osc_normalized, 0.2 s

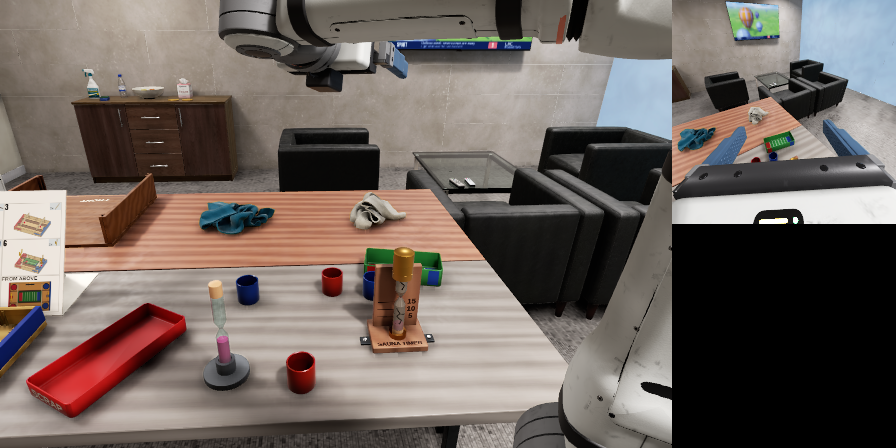R 453 56 573, 61 -74 -29, -76 -65 6, 110. Camera -94 324 620, 83 -36 -42, -39 -92 1

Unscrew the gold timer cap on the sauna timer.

[0.014, -0.012, -0.025, 0.057, -0.025, -0.028, -1.00]
